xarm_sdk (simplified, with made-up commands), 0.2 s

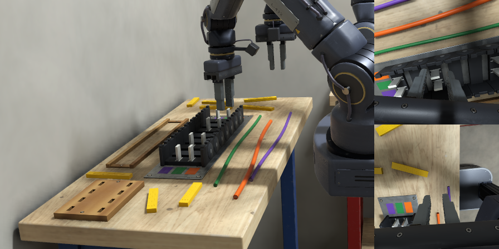R 313 -323 142, -1 0 -100, -100 1 1, 20. L 414 -77 86, 1 0 -100, 32 95 0, 34. Base. Camera 42 1360 421, 31 -92 -25, -95 -30 -8
right.set_servo_cartesian([313.1, -323.4, 141.8, 179.6, -0.3, -90.4])
right.set_gripper_position(157)
left.set_servo_cartesian([414.5, -77.5, 85.6, 179.9, 0.4, 161.3])
left.set_gripper_position(262)
base.move(0.0, 0.0, 0.0)

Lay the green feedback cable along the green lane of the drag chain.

right.set_servo_cartesian([321.4, -302.3, 124.8, 180.0, 0.0, -90.2])
left.set_servo_cartesian([402.2, -16.6, 85.0, 179.9, -0.2, 148.2])
left.set_gripper_position(154)
base.move(-0.2, 0.2, 0.0)
